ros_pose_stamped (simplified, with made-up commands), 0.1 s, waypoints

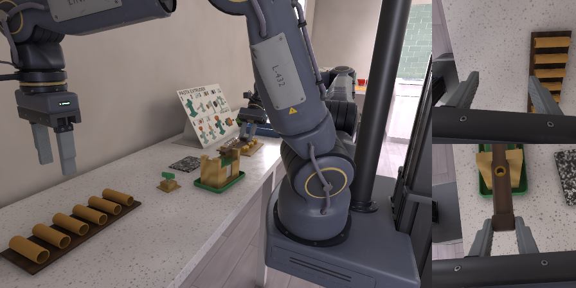R 385 -277 118, 6 59 -81, 99 -11 0, 29. L 451 440 253, 0 1 -100, 99 -12 0, 68. Base. Camera 5 703 432, 44 -84 -31, -88 -47 1
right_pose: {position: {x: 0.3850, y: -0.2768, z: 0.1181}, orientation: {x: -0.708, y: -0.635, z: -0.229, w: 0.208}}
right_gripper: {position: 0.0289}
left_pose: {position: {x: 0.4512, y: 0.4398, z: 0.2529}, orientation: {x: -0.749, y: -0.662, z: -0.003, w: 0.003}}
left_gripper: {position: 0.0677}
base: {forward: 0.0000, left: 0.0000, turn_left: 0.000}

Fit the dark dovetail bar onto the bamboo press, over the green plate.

right_pose: {position: {x: 0.3883, y: -0.2429, z: 0.1184}, orientation: {x: -0.709, y: -0.634, z: -0.228, w: 0.207}}
right_gripper: {position: 0.0000}
left_pose: {position: {x: 0.4511, y: 0.4406, z: 0.2526}, orientation: {x: -0.748, y: -0.663, z: -0.001, w: 0.001}}
base: {forward: 0.0000, left: 0.0003, turn_left: 0.000}
